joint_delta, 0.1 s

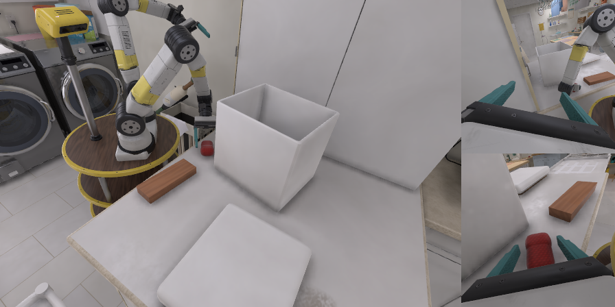R joints -5 32 22 131 -61 81 -11, 416 -213 45, -6 -80 -60, -100 7 1, 90. L joints 14 -11 -28 109 56 90 48, 433 249 413, 52 -78 -36, -84 -37 -41, 110. Camera 280 -1104 710, 22 75 -62, 97 -22 8

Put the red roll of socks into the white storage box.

R505519489509478480520500
